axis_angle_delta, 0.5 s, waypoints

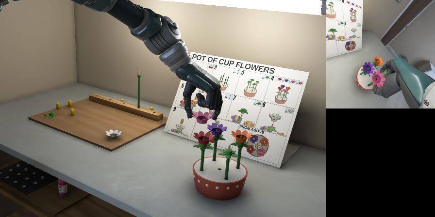R 206 -741 201, 0 -3 -100, 11 -99 3, 29, tips 15 16 125, 15 76 126, 6 43 73, -10 40 65, -21 39 59. Base. Camera -699 -898 543, 90 26 -34, 29 -96 3

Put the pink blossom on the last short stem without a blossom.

position: -4.3 -7.6 0.2; rotation: -0.20 -0.41 0.89 1.0; gripper: 2.7; thumb: 0.0 0.1 0.0; index: 0.0 -0.2 0.0; middle: 0.0 0.0 0.1; ring: 0.0 0.0 0.0; little: 0.0 0.0 0.0
